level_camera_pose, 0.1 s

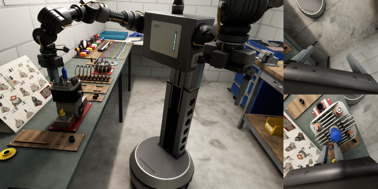R -409 375 787, 0 100 0, 91 0 -41, 21. L 214 216 424, 0 100 0, 65 0 -76, 110. Base. Camera 1442, 2 49 87, 100 -5 0
R398594447500600500591500459021 L554554356500600500565500424110 B500500500

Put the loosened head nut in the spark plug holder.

R398594447500600500560500420021
